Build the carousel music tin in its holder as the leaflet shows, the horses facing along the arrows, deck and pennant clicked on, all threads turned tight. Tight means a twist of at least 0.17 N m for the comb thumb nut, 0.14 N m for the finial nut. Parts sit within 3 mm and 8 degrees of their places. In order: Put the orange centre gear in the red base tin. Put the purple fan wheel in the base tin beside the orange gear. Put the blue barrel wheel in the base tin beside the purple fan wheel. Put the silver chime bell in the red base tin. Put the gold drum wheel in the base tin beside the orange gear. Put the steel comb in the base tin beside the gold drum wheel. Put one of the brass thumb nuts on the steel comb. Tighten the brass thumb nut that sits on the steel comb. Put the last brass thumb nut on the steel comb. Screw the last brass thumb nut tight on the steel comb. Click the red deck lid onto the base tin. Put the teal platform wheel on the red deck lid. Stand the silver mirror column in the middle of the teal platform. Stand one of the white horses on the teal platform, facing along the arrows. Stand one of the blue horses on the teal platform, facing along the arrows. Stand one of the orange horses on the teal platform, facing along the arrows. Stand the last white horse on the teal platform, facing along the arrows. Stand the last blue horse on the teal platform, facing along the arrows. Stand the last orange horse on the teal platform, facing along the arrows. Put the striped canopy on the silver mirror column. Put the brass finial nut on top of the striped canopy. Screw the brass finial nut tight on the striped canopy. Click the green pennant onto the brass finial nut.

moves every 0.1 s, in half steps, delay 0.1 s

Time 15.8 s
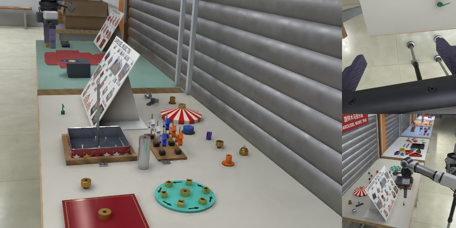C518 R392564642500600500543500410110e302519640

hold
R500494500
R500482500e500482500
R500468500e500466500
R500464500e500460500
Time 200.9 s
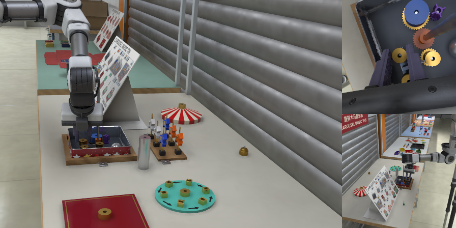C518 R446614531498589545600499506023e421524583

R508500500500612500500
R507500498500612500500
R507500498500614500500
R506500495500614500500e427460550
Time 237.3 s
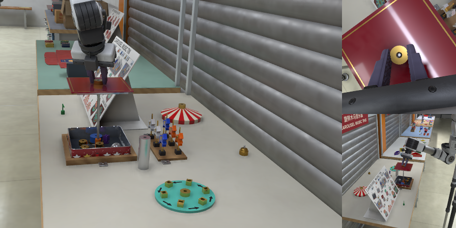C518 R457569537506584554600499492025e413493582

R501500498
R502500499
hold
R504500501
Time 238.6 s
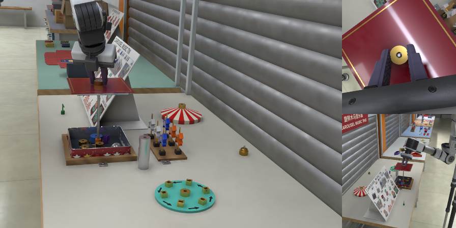C518 R457570537505584554600499492025e413493582

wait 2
R500514500
R500532500
R500560500
R500578500
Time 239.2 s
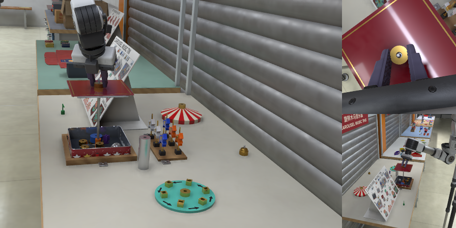C518 R457573537505584554600499492025e414495582

R500590500
R500592500
R500592500e527564493
R500590500
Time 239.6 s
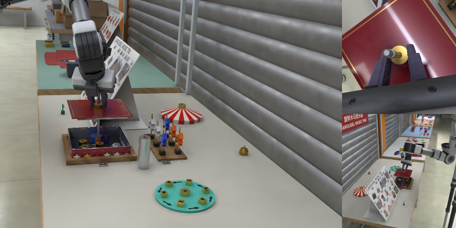C518 R457590537505584555600499492025e419504581

R500582500
R500568500
R500544500
R500524500
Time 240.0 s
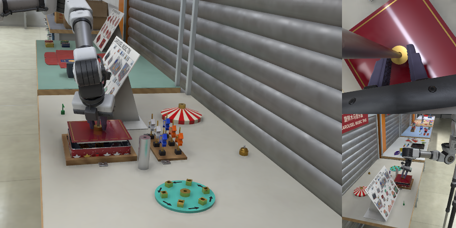C518 R457607537505584555600499492025e423515580

hold
hold
hold
R500506500
R500510500
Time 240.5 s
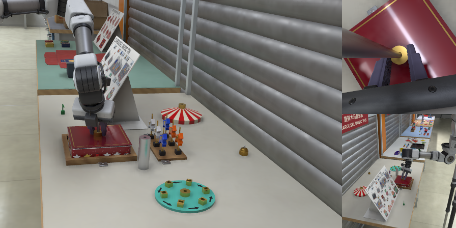C518 R457610537505584555600500491025e424517579

R500514500
R499518502
R501522502
R501526502
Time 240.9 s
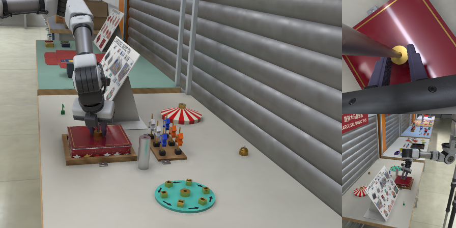C518 R457610537506583555600499491025e424517579

R501530502
R501532504
hold
R501530504
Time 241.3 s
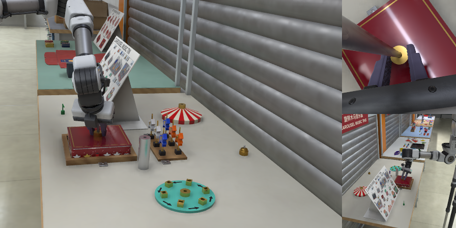C518 R457610537506583556600499491025e425518578

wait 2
R501516502
R500504500
R500500500
R500496500
hold
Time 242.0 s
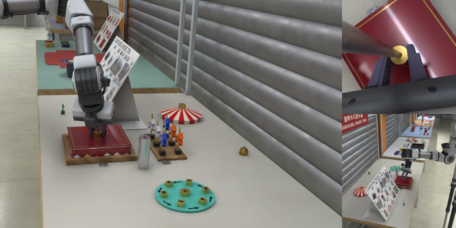C518 R457610537506583555600499491025e424517579

hold
hold
R500498500
R500500500500500500510
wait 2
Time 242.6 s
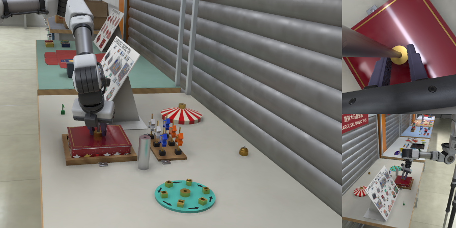C518 R457610537505584555600499491025e424517579

R500502500
hold
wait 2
R500494494
R500484485
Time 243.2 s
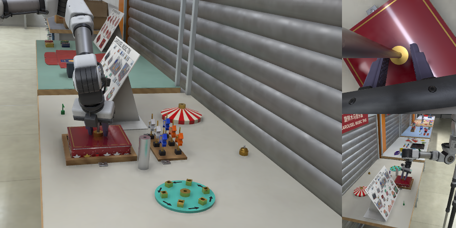C518 R457610537505584555600499491035e424517579

R506472466500506500500
R513466448500514500509
R530470425500524500500
R547482409498530501500
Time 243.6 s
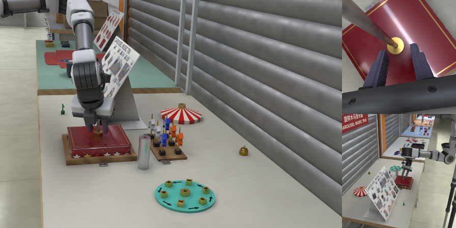C518 R458605531508584554599499487035e426515576

R563498404498532501500
R573508405498530499500
R579512408498528499500e541526422
R582514409500526500500
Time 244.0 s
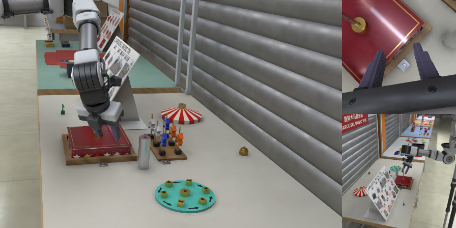C518 R469604512518584551594500467044e435515562

R585514414500526500500
R587514415501526498500
R588512417501524498500
R590512418501522498500
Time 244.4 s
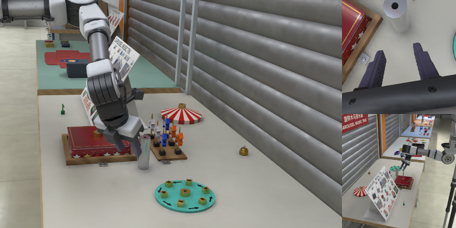C518 R488607493527584547586500449044e443521542

R592510420501520498500
R593508423499520498500
R590508426499518498500
R586506433501516498500
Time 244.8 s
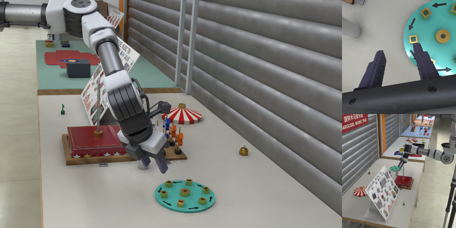C518 R503609478533584544580501439044e445525528

R565504448501512498500
R545502467501508498500
R523500486
hold
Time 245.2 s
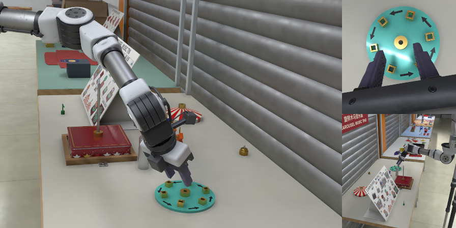C518 R516610468536583541574501433044e445530514

R502500501498500499500
hold
hold
R501508504
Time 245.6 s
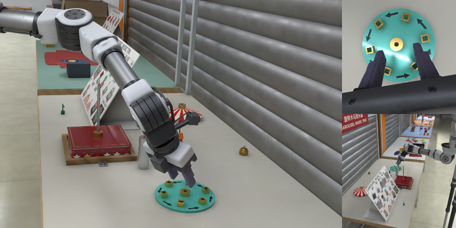C518 R517610467537584541574500433044e445530513

R502516509
R506530516
R510538522
R512540522
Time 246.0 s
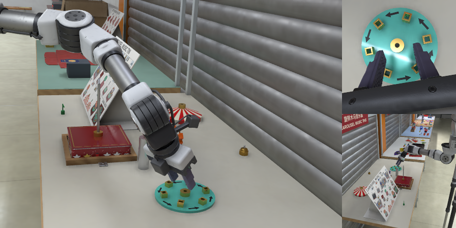C518 R518614469537584541574500433044e445533514

R512534516
R509522511
R505514506
hold
